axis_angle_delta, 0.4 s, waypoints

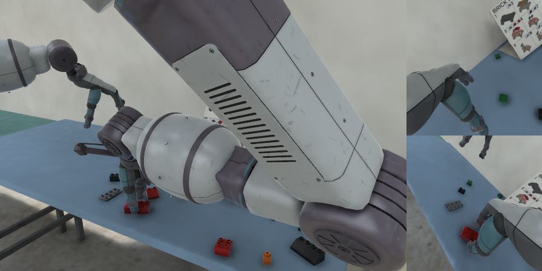R 377 81 34, 0 0 -100, 85 52 0, 26, tips 21 26 154, 22 90 155, 9 54 93. L 558 403 163, -1 1 -100, -99 10 1, 119, tips 21 14 152, 30 -130 154, 6 -130 154. Base. Camera -119 -468 447, 79 53 -31, 56 -83 -1

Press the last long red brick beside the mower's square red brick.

right position: 0.0 0.0 -0.7; rotation: 0.58 -0.82 0.05 0.2; gripper: 2.6; thumb: 0.0 0.0 0.0; index: 0.0 -0.1 0.0; middle: 0.0 0.0 0.0
left position: 0.0 0.0 0.0; thumb: 0.0 0.0 0.0
base: 0.0 0.0 0.0
